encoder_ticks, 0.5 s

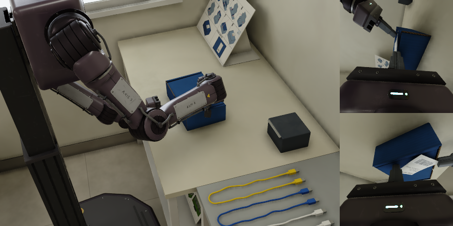R joints 24 15 -32 71 -54 -35 18, 531 -15 94, 23 50 -83, -91 41 -1, 0. L joints -24 -6 -27 74 23 34 92, 417 32 84, 99 -7 -8, -8 -6 -99, 0. Torso joints 859. Base. Camera -14 -1134 1099, 25 72 -64, 92 -38 -8
2320,2220,1681,2858,1432,1653,2256,0,1774,1977,1742,2891,2314,2434,3097,0,859,0,0,2048

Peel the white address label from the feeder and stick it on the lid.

2321,2218,1677,2847,1435,1652,2252,0,1727,1991,1742,3017,2287,2281,3112,0,859,0,0,2048
